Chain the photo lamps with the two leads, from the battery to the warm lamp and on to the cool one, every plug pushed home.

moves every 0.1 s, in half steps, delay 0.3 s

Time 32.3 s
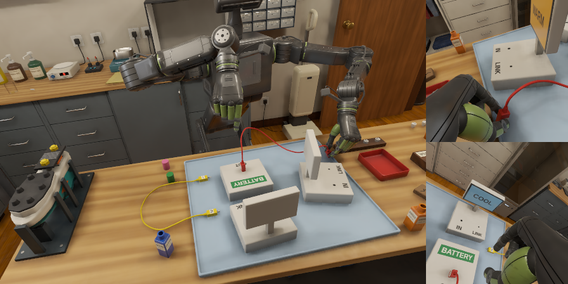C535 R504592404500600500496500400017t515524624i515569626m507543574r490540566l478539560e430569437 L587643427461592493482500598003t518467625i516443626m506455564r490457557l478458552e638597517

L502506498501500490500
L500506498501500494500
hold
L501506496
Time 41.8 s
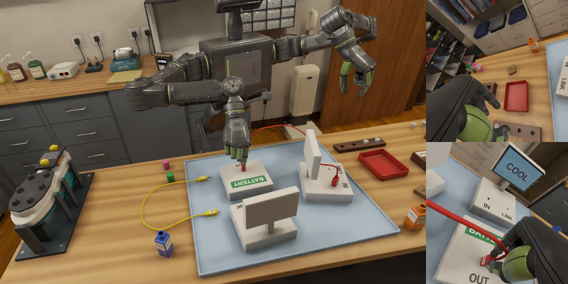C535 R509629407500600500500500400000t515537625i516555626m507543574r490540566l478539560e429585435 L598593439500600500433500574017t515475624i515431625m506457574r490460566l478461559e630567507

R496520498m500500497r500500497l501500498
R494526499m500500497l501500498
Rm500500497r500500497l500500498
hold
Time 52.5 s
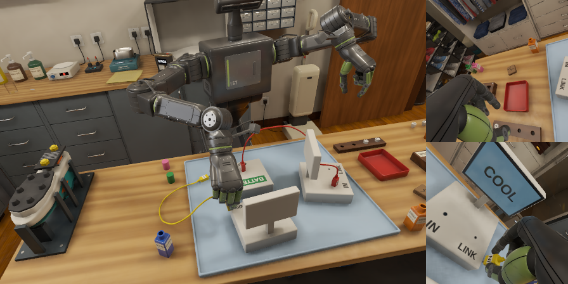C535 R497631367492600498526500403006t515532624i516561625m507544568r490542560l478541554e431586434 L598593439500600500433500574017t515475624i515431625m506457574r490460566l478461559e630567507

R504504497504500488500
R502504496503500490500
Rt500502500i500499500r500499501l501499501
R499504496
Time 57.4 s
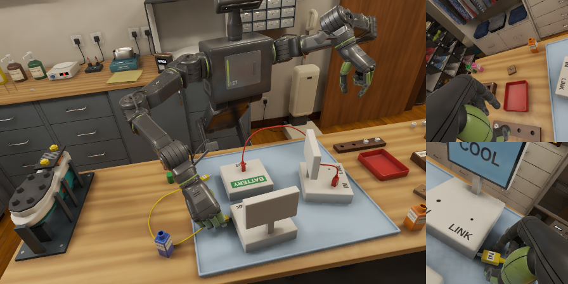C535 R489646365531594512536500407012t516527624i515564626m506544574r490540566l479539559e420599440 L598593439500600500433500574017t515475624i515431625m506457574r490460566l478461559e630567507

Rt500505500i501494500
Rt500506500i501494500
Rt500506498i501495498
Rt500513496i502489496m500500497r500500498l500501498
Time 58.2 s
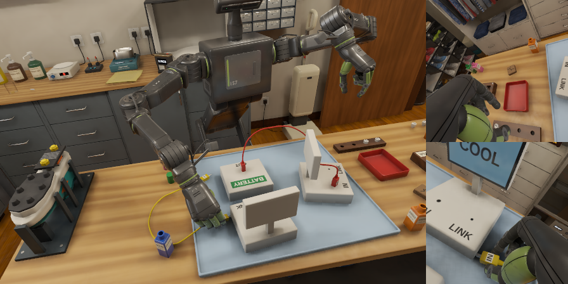C535 R489646365531594512536500407005t516531625i516557626m507544572r490540564l479539558e420599440 L598593439500600500433500574017t515475624i515431625m506457574r490460566l478461559e630567507

Rm500500497l500500498
Rm500500497r500500497l500500498
hold
R497504494m500500497r500501497l500501498
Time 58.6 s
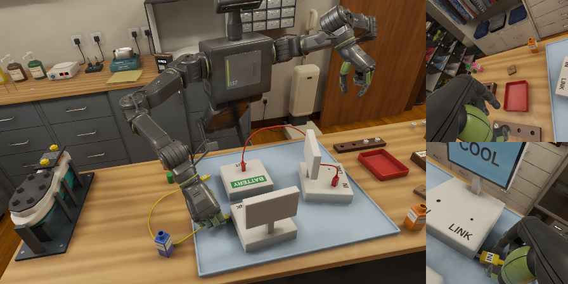C535 R489646365531594512536500407005t516531624i516557625m507544568r491540561l479539555e420599440 L598593439500600500433500574017t515475624i515431625m506457574r490460566l478461559e630567507

R493488493500500502500
R483470490497502506500t501516495i503486495m500500497r499501498l500501498
R460464483494504515500t501511497i502491497r499501498
R442472478490506527500t500509498i501492498m500501498l500501499
R450480479490506533500r500502499
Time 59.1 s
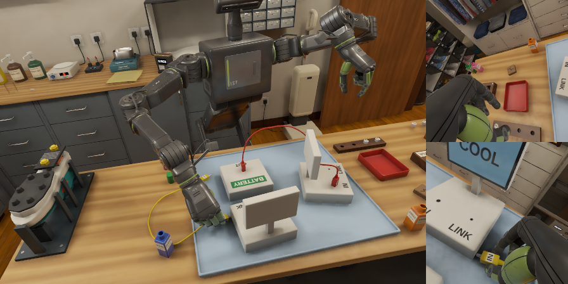C535 R489644365529595511536500407005t516531624i516557625m507544565r491541558l479540552e419597441 L598593439500600500433500574017t515475624i515431625m506457574r490460566l478461559e630567507

R478486485490506533500t501509498r500501500
R523482495489506535500i501490496
R555476499489506537500e546458474
R563484498492506533500t501510498
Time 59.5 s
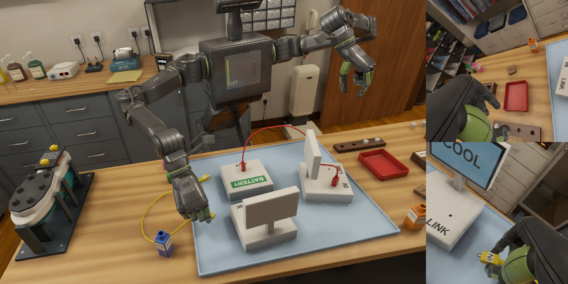C535 R478638361510599503532500405006t515531625i516558626m507545563r490543556l478541551e419593440 L598592439500600500433500574017t515475624i515431625m506457574r490460566l478461559e630567507

R551498497492506527500t501509498i501492498
R531516498496504516500
R514524498499500506500m500500501
R504520497
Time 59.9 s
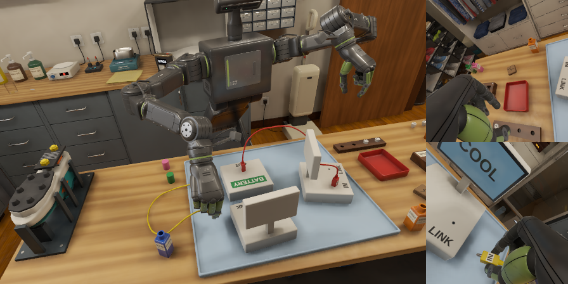C535 R489633361483598495526500403006t516531625i516558626m507545563r490543556l478541551e430587434 L599593439500600500433500574017t515475624i515431625m506457574r490460566l478461559e630567507

hold
hold
hold
hold
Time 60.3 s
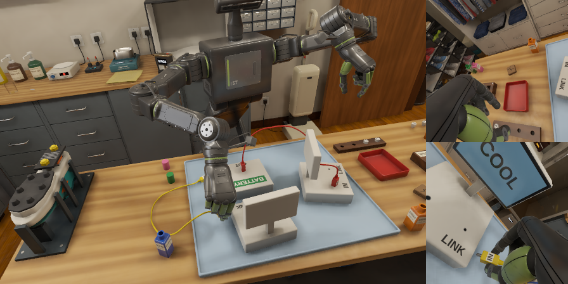C535 R490636362480598494526500403006t516531625i516558626m507545564r490543556l478541551e433588433 L598592439500600500433500575017t515475624i515431625m506457574r490460566l478461559e630566507

R506498497
R510494499502500498500t501507498i501493498r500500501l500500501
R512490500503500492500t501506498m500499502
R508492497503500490500i501494498r500499502l501499502
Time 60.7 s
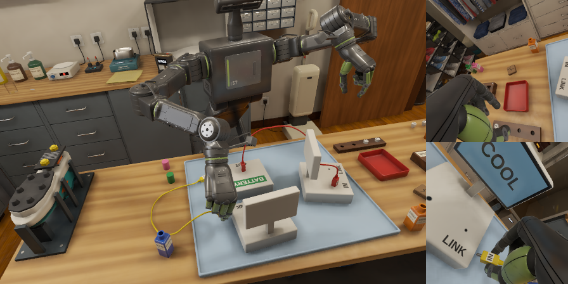C535 R491636362480598494526500403006t516531625i516558626m507545564r490543556l478541551e433588433 L598593439500600500433500574017t515475624i515431625m506457574r490460566l478461559e630566507

R508494497504500488500m500499503r500499502l501499502
R508494497504500488500t500506499r500499502
R510494499504500488500l500500501
R510496499504500486500m500500501r500500501l500500501
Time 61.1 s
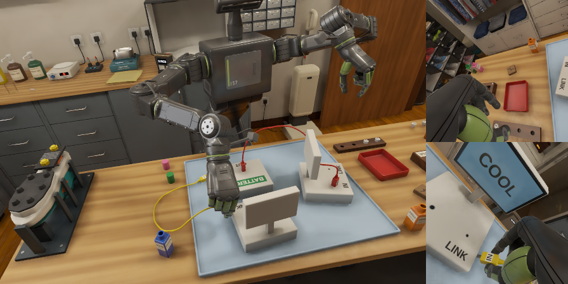C535 R494633362486599496526500403006t516531624i516558626m507544566r490542559l479540553e433587433 L598593439500600500433500574017t515475624i515431625m506457574r490460566l478461559e630566507

R510500499504500486500
R510502499504500488500
R510502499503500490500
R508502497503500490500
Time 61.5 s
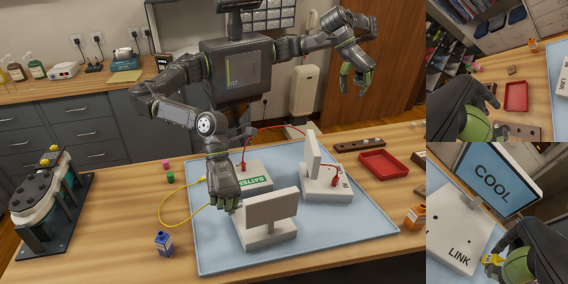C535 R496632363496600499526500403006t515530625i516558626m507544567r490541560l478540554e431588434 L598593439500600500433500574017t515475624i515431625m506457574r490460566l478461559e630566507

R506502497
hold
hold
hold
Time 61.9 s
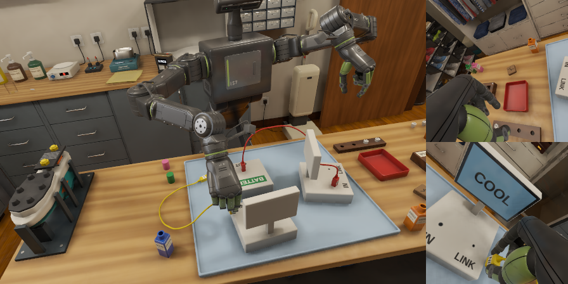C535 R498631364501600500526500403006t513530625i516558626m507544567r490541560l478540554e431588434 L598593439500600500433500574017t515475624i515431625m506457574r490460566l478461559e630567507

Rt502508498i501493498
Ri501492498r500500499
Rt502509497i501491497m500500499l500500499
Rt503516495i503484494
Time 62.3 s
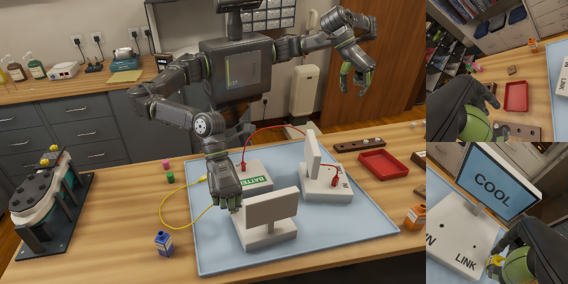C535 R498631364502600500526500403006t513530625i516558626m507544567r490541560l478540554e431588434 L598593439500600500433500574017t515475624i515431625m506457574r490460566l478461559e630567507

Rt505525491i505476489m500501498r500501499
R501492496t505528490i505474488m500501498r500501498l501501498
R501476494t505527490m500500497
R515470496500494502500t504519494i503482493m500500497r499501498
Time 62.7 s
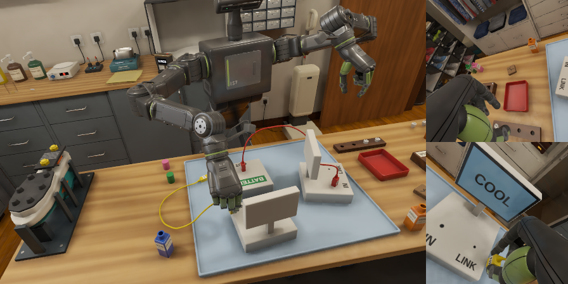C535 R498631364502600500526500403005t512531624i516557626m507544567r490541559l478540554e431588434 L598593439500600500433500574017t515475624i515431625m506457574r490460566l478461559e630567507

R534474500498486504500t503514497i502488496r499501498l500501499
R566486506495476505500
R591500512493466505500t503514496
R595510512493464505500i502486495
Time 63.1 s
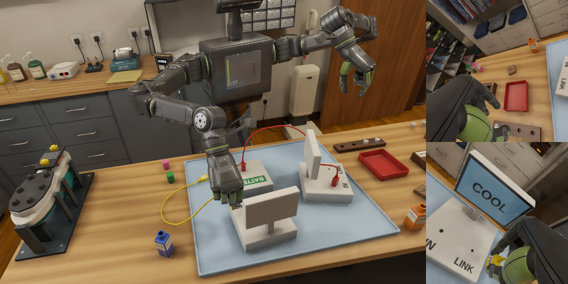C535 R502625364501600499531499405005t513531624i516557626m507545563r490543557l479542552e434586433 L598593439500600500433500574017t515475624i515431625m506457574r490460566l478461559e630566507

R582516509495470505500
R554520503496480503500
R525524497498490502500
R507520495t502515496
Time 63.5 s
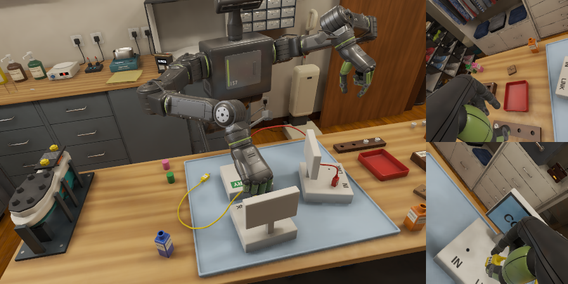C535 R520625367497600495551497414005t514531625i516558626m507545563r489543556l478542551e445586430 L598593439500600500433500574017t515475624i515431625m506457574r490460566l478461559e630566507

hold
hold
hold
R500508498
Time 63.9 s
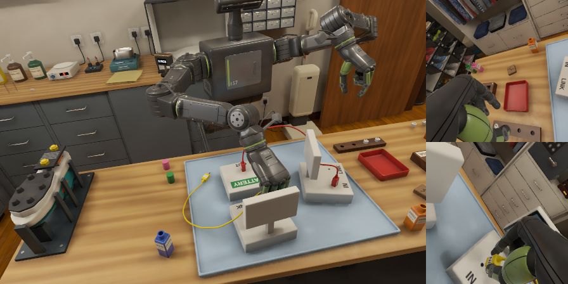C535 R525629367496600493557496418005t514531625i516558626m507545563r489543556l478542551e447588429 L598593439500600500433500574017t515475624i515431625m506457574r490460566l478461559e630566507

R500512498
R500514498
R501510496
R501510496
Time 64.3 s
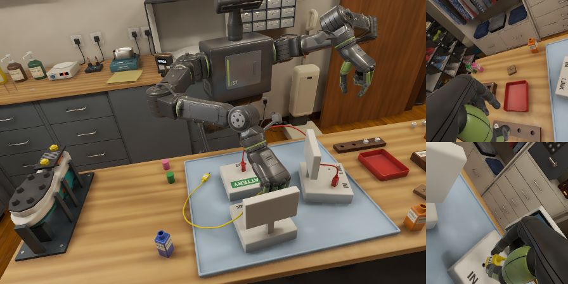C535 R525630368496600493557496418005t514531625i516558626m507545563r489543556l478542551e447588429 L598593439500600500433500574017t515475624i515431625m506457574r490460566l478461559e630566507

R499508496
R499506496
hold
hold
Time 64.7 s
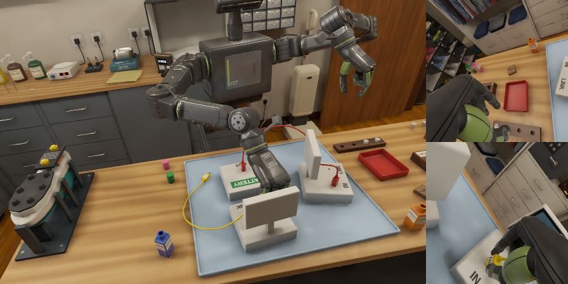C535 R525631368496600493557496418005t514531625i516558626m507545563r489543556l478542551e447589429 L598593439500600500433500574017t515475624i515431625m506457574r490460566l478461559e630566507

R497508494
R495512493t503516496i503485495
R495518493t503517495i503483494
R495522495t503520493i503480492
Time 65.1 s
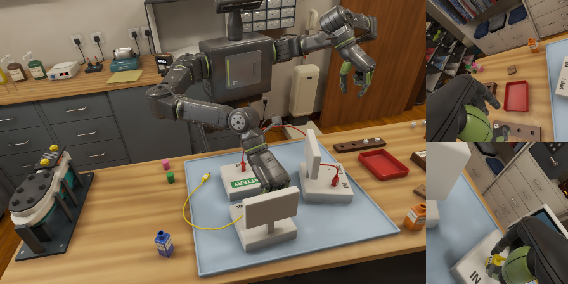C535 R525631368496600493557496418005t514531625i516558626m507545563r489543556l478542551e447589429 L598593439500600500433500574017t515475624i515431625m506457574r490460566l478461559e630566507

R495528495t503523492i503478491
R495534495t504525491i505475489
R493536493t504528489i505473487
R493540493t505530488i503471485
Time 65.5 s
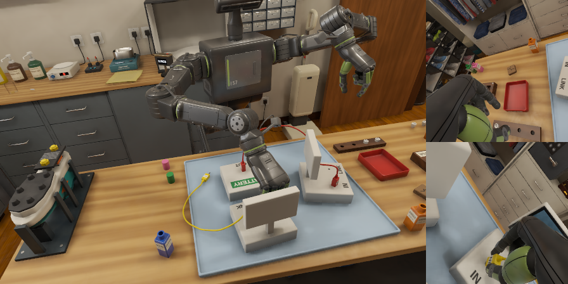C535 R525632368497600492557495418004t514532625i516557626m507545563r489543556l478542551e447590429 L598592439500600500433500574017t515475624i515431625m506457574r490460566l478461559e630566507

hold
R491538493
hold
hold
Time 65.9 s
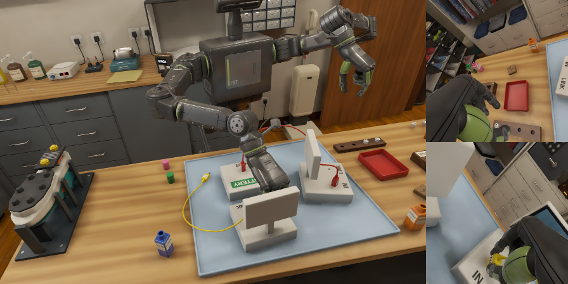C535 R525633368497600491557494418004t513532624i517557626m507545562r489543556l478542551e447590429 L598592440500600500433500574017t515475624i515431625m506457574r490460566l478461559e630566506

hold
R489538493
R487540490
R485544490
R489542493
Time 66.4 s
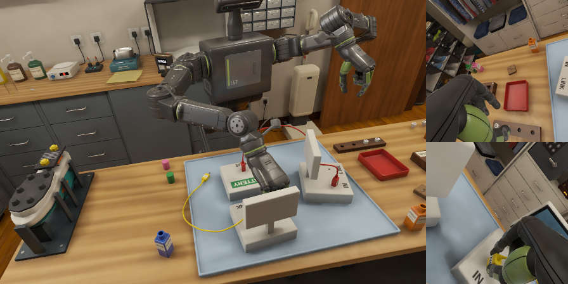C535 R525633368498600492557494418004t513532624i517556626m507545562r489543556l478542551e447590429 L598592439500600500433500574017t515475624i515431625m506457574r490460566l478461559e630567506

R489538494
hold
hold
R489522494t505527489i504475488m500500501r500500501
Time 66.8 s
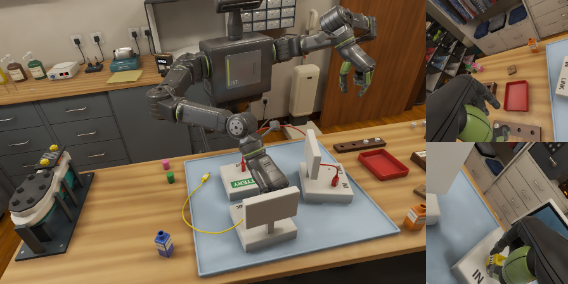C535 R525634367498600491557494418004t512531625i517556625m507545562r489543556l478542551e446591429 L598592439500600500433500574017t515475624i515431625m506457574r490460566l478461559e630566506

R489508493t504514495i501489495m499500504r500500503l500499501
R489506493t503499499i499506499m499499509r501496506l500499504
R489504494t502493500i498512500m500499506r501496506l501498505
R491486495t501493500i498513500m500500505r500498506l500499504
R493464495i499509500m500500504
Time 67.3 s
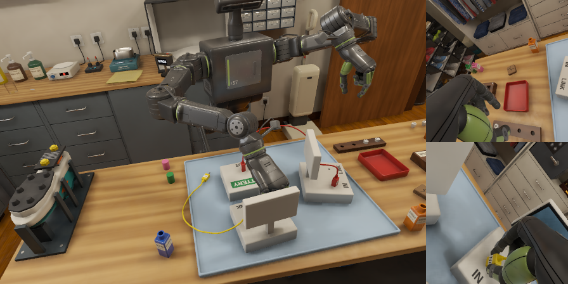C535 R524634367496600493557496418006t515531624i516560625m506544568r490541561l478541554e446590429 L598593439500600500433500574017t515475624i515431625m506457574r490460566l478461559e630566506

R485432494t500498500i500502500m500500505r500501503l500500502
R474408495500502498500
R465396493
R458396497502502498500l500500501
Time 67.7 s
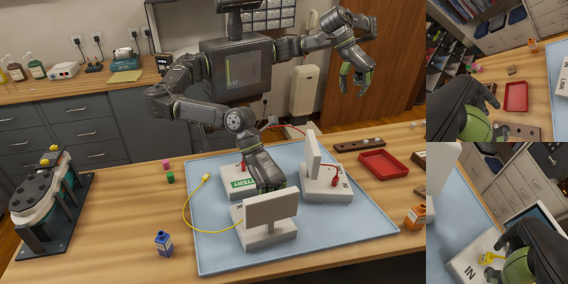C535 R521623367496600493556496418018t515524624i515571625m506543573r490540566l478540557e445587430 L598593439500600500433500575017t515475624i515431625m506457574r490460566l478461559e630566507

R453396502504504497500i500499500
R452398510502504496500
R451404524502504498500l501499501
R448412540504504499500
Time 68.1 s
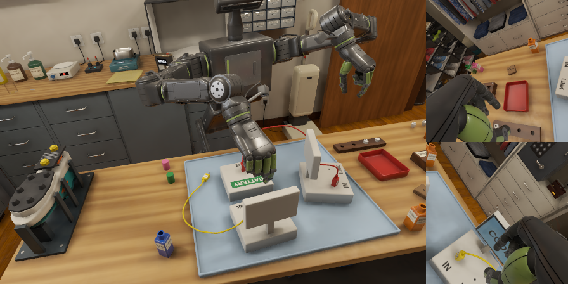C535 R512599368499600494554496416017t515524624i515569625m507544574r490540566l478540559e440577432 L598592439500600500433500574017t515475624i515431625m506457574r490460566l478461559e630566507

R450430562504506497500
R455450583504506497500
R461472598506504499500e441480537
R466490605506504499500e445482537
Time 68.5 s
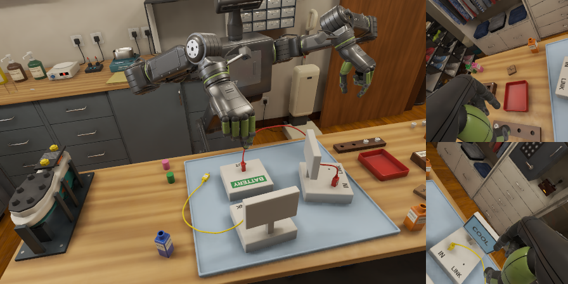C535 R502582378500600495552496414017t515524624i515569625m507544574r490540566l479539559e431570437 L598593439500600500433500574017t515475624i515431625m506457574r490460566l478461559e630566507

R470502609506504501500
R472506609506504501500
R470504607
R470500605504502501500
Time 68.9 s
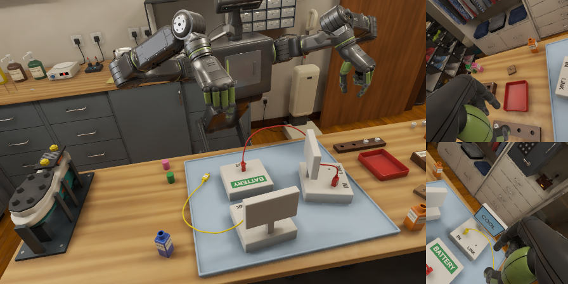C535 R494578402501600498549498413017t515524624i515569625m507544574r490540566l479539559e417569445 L598592439500600500433500574017t515475624i515431625m506457574r490460566l478461559e630566507

R472498591
R475496571
R482498546
R488500527e501480508
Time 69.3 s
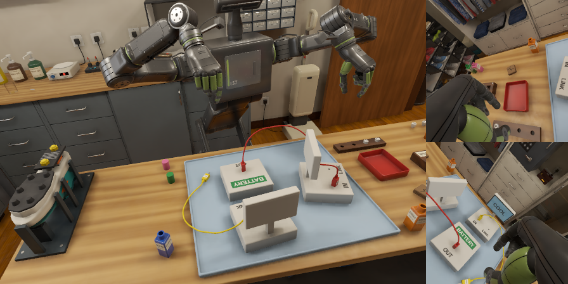C535 R488577425501600499547499412017t515524624i515569625m507544574r490540566l479539559e408570452 L598592439500600500433500574017t515475624i515431625m506457574r490460566l478461559e630567507

R495502509e506480503
R498502500502500500500e510480497
hold
hold
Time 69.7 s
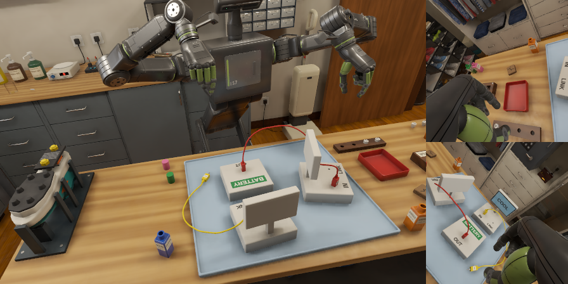C535 R485577432501600499547499412017t515524624i515569625m507544574r490540566l479539559e405569455 L598593439500600500433500574017t515475624i515431625m506457574r490460566l478461559e630567507

hold
hold
R499502496
R499500496
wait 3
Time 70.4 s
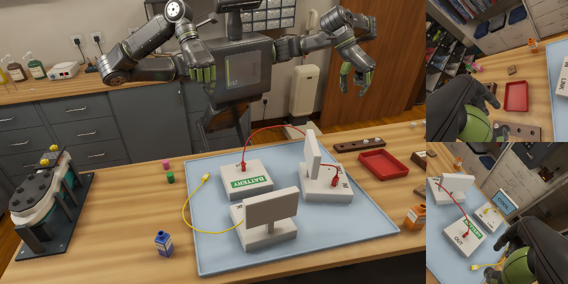C535 R485576432500600500547500412017t515524624i515569625m507544574r490540566l479539559e405569455 L598593439500600500433500574017t515475624i515431625m506457574r490460566l478461559e630567507

B500497499
B499489494
R497504496 B497477488
B495464482
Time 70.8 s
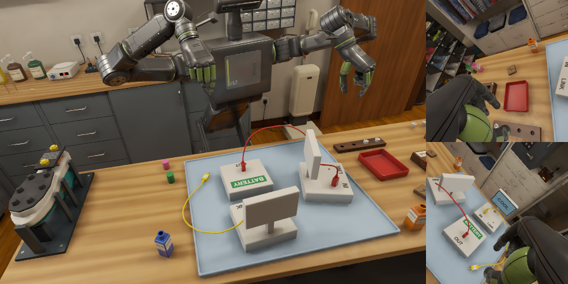C535 R484576432500600500546500411017t515524624i515569625m507544574r490540566l479539559e405569455 L598593439500600500433500575017t515475624i515431625m506457574r490460566l478461559e630567506

B494454477
B493448473
B492443470
B493440467
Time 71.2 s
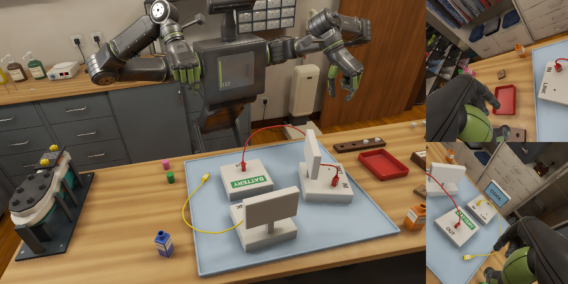C535 R465576431500600500542500409017t515524624i515569625m507544574r490540566l479539559e386570458 L579593432500600500437500578017t515475624i515431625m506457574r490460566l478461559e614566497

B493442469
B493448474
B494455478
B495463481
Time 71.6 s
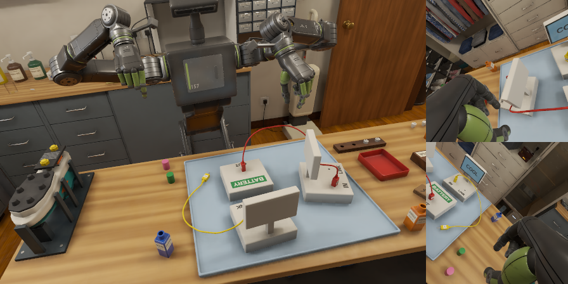C535 R428577431501600500533499406017t515524624i515569625m507544574r490540566l479539559e357567461 L542592421501600500445501583017t515475624i515431625m506457574r490460566l478461559e586568483

B495474486
B497485493
hold
hold
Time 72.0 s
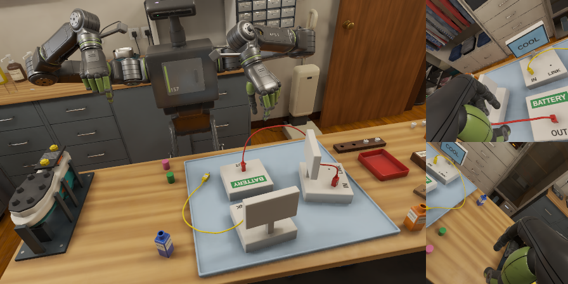C535 R406577432501600500528500404017t515524624i515569625m507544574r490540566l479539559e337567467 L518592415501600500450501587017t515475624i515431625m506457574r490460566l478461559e566568476

hold
hold
hold
hold
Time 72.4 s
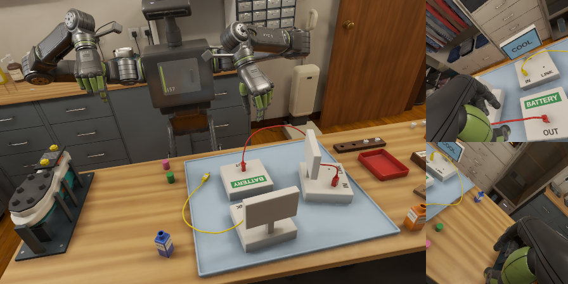C535 R407576432500600500527500404017t515524624i515569625m507544574r490540566l479539559e336567467 L519593415500600500450500587017t515475624i515431625m506457574r490460566l478461559e565569476

hold
hold
hold
hold
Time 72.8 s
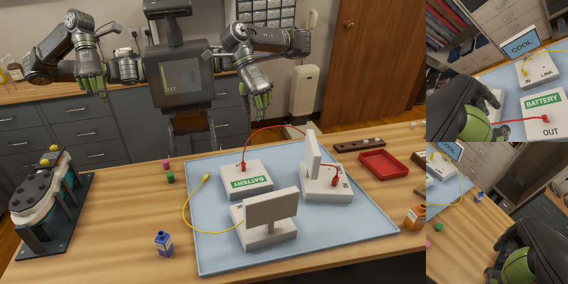C535 R405577432500600500527500404017t515524624i515569625m507544574r490540566l479539559e335568468 L517592415501600500450500587017t515475624i515431625m506457574r490460566l478461559e565568475

R501504496 L489516494500496498500
R501504496500500500500 L471530492501490494500e485476494
L449552487505482491500e458454478
L429568485508476487500e432440465
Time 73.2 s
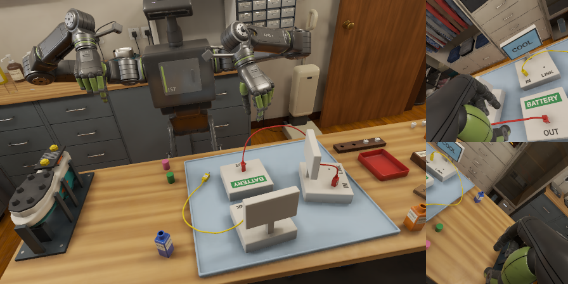C535 R405577432500600500527500404017t515524624i515569625m507544574r490540566l479539559e335568468 L517594415501600500449501586017t515475624i515431625m506457574r490460566l478461559e564568474

L421580484510472485500e405436455
L422582482512470485500e396468448
L422582482514470488500
L421586484515470490500
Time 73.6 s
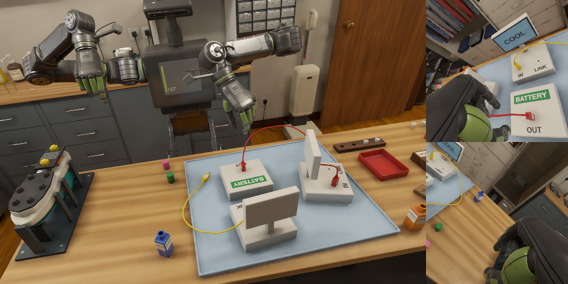C535 R405577432500600500527500404017t515524624i515569625m507544574r490540566l479539559e335568468 L501609413512599507433502574017t515475624i515431625m506457574r490460566l478461559e548560464

L423586484515470492500
L427586485513472494500
L443578487511478495500
L461570487508484497500
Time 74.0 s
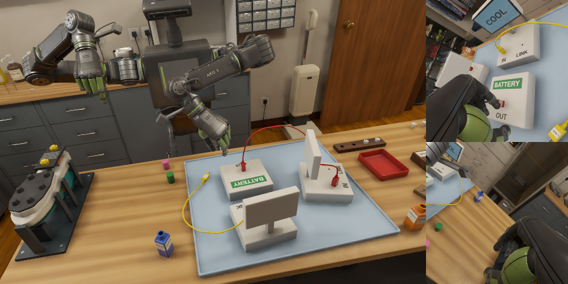C535 R405577432500600500527500404017t515524624i515569625m507544574r490540566l479539559e335568467 L486625410516597520420501559017t515475624i515431625m506457574r490460566l478461559e523568451

L481552489e481528493
L493536493e506514499
L499518494e512500500
hold
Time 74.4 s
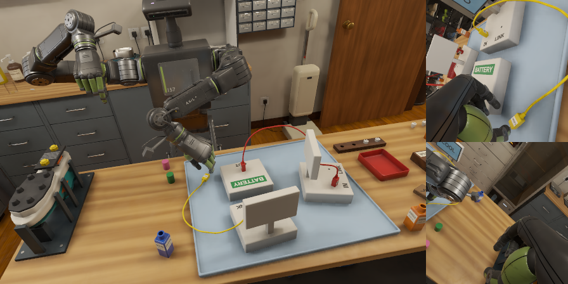C535 R405577432500600500527500404017t515524624i515569625m507544574r490540566l479539559e335567467 L477639409516595528413500549017t515475624i515431625m506457574r490460566l478461559e509580447

hold
hold
hold
hold
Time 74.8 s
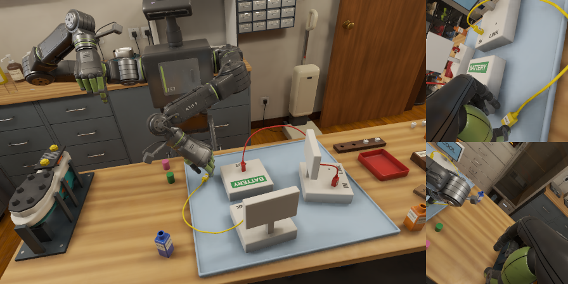C535 R405577432500600500527500404017t515524624i515569625m507544574r490540566l479539559e335567467 L477641409516595528413500549017t515475624i515431625m506457574r490460566l478461559e509582446

L502504496
hold
hold
L501504494
hold
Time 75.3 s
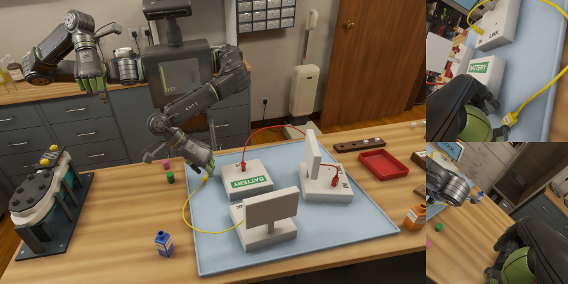C535 R405577432500600500527500404017t515524624i515569625m507544574r490540566l479539559e335567467 L477641409516595528413500549017t515475624i515431625m506457574r490460566l478461559e509582446

hold
L496514498502496500500
L494524497502494500500e502508498
L494530497500496500500e510518499
L497530496
